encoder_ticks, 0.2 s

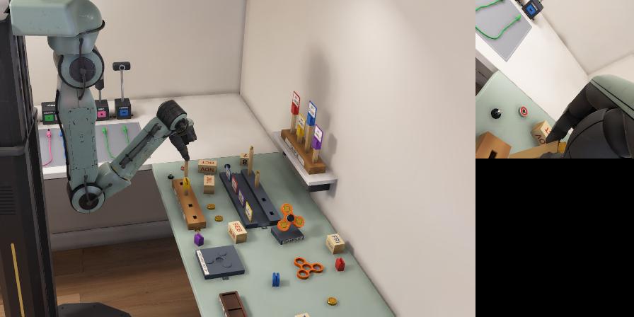R joints -15 -6 143 37 -103 -61, 381 208 928, 32 9 -94, 0 100 9, 2, tips 20 41 148, 22 70 150, 8 54 76, -13 52 67. Torso joints 612. Base. Camera 259 -1563 1945, 14 85 -50, 99 -13 6
1879,1978,3674,2464,877,1354,2,20,41,148,22,70,150,8,54,76,-13,52,67,612,0,0,2048

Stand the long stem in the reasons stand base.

1856,1937,3664,2449,929,1341,0,23,61,141,25,51,142,8,54,76,-13,52,67,612,0,0,2048
